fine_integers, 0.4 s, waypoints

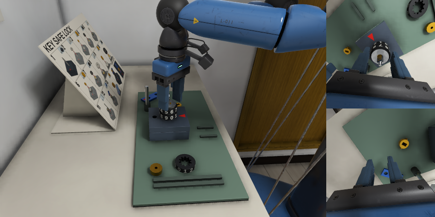R 476 -193 77, 0 0 -100, 28 96 0, 34. L 516 -1 116, 0 0 -100, 70 71 0, 50. Base. Camera 576 501 426, -7 -83 -55, -100 7 1
47598,-19256,7730,4521,31086,59,3358,51608,-80,11602,-11929,-29059,50,4998,0,0,0

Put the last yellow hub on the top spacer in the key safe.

47613,-13690,5806,4639,31071,-86,3358,50930,3666,13452,-12957,-28625,43,5998,-11,16,1
